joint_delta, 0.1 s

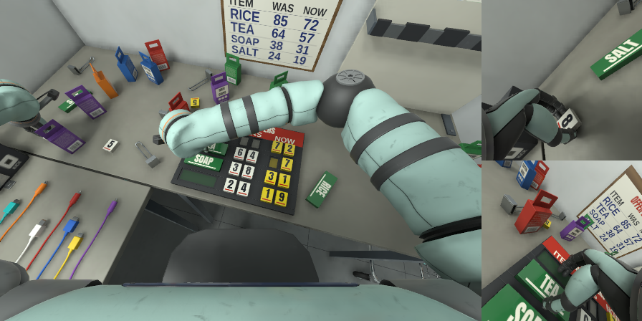R joints 91 11 -85 94 88 -122 160, 441 93 41, 1 0 -100, 96 -27 1, 47, tips 12 7 104, 18 67 106, 4 67 106. L joints 47 85 -59 80 77 -81 122, 483 616 14, 0 -1 -100, -21 -98 1, 24, tips 13 -20 104, 18 -57 105, 4 -57 105. Torso joints 220. Base. Head 0 54. Camera 142 3 502, 45 0 -89, 0 -100 0

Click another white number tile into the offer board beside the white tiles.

R498504495483469508480496t501504500i500500500m499500500 L500500500500500500500485t502478493i499513495m500509496 B500500500
